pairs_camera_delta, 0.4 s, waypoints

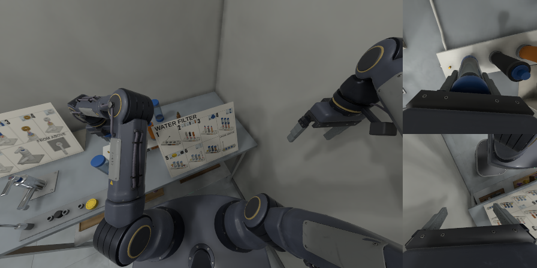R 336 8 414, 0 59 80, -100 6 -4, 110. L -459 22 703, 0 59 81, 99 -9 6, 57. Base. Camera 719, 0 -59 -80

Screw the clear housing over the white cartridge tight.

R: position x=+0 y=+0 z=+0 rotation rx=+0.1 ry=+0.0 rz=+0.0 | L: position x=-1 y=+1 z=+0 rotation rx=+0.0 ry=+16.4 rz=+22.2 grip=-5 | base forward=+0 left=+0 turn_left=+0.0
